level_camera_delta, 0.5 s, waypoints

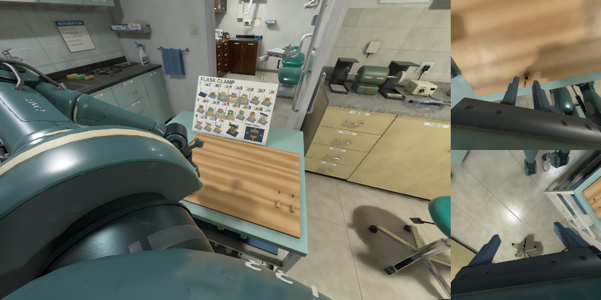R 428 189 -47, 0 100 0, -64 0 77, 110. L -132 458 346, 0 100 0, 69 0 -72, 28. Base. Head 50 40. Camera 515, 0 65 76, 100 0 0

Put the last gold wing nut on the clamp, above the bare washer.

R500500500 L501533500500500500501 B500500500
